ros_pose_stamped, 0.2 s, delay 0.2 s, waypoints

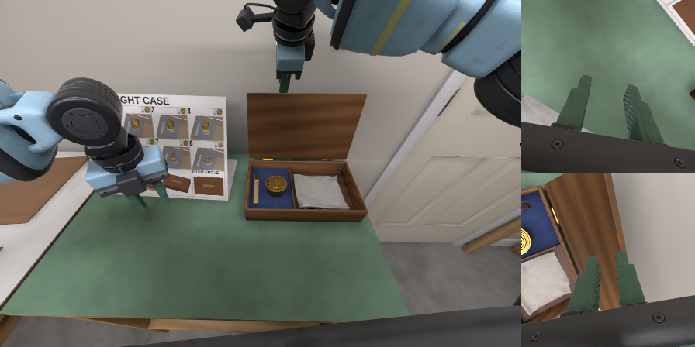R 649 -101 306, 47 -5 -88, 88 -10 47, 18. L 439 205 150, 0 0 -100, 35 -94 -1, 35. Base. Camera 188 -7 484, 68 -6 -73, -8 -100 0
right_pose: {position: {x: 0.6495, y: -0.1009, z: 0.3063}, orientation: {x: 0.723, y: 0.647, z: 0.162, w: 0.181}}
right_gripper: {position: 0.0179}
left_pose: {position: {x: 0.4389, y: 0.2047, z: 0.1496}, orientation: {x: -0.984, y: -0.179, z: 0.002, w: 0.003}}
left_gripper: {position: 0.0355}
base: {forward: 0.0000, left: 0.0000, turn_left: 0.000}

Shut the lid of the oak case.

right_pose: {position: {x: 0.6494, y: -0.1010, z: 0.3061}, orientation: {x: 0.727, y: 0.643, z: 0.162, w: 0.181}}
right_gripper: {position: 0.0499}
left_pose: {position: {x: 0.4393, y: 0.2040, z: 0.1494}, orientation: {x: -0.984, y: -0.179, z: -0.001, w: 0.004}}
base: {forward: -0.0001, left: 0.0001, turn_left: 0.000}
